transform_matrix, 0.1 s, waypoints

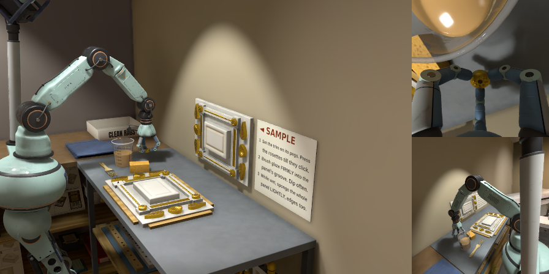R 533 80 65, 0 1 -100, 88 47 0, 30, tips 0 -24 132, 20 11 132, -19 11 133. Base. Camera -225 -1932 755, 46 84 -27, 88 -48 1
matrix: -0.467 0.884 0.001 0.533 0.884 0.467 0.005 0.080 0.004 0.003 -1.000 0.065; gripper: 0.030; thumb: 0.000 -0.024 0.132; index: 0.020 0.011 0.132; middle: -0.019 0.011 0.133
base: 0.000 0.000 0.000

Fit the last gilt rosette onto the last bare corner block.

matrix: -0.436 0.900 -0.008 0.511 0.900 0.436 0.005 0.025 0.008 -0.005 -1.000 0.066; gripper: 0.015; thumb: 0.000 -0.022 0.131; index: 0.017 0.008 0.130; middle: -0.015 0.009 0.131
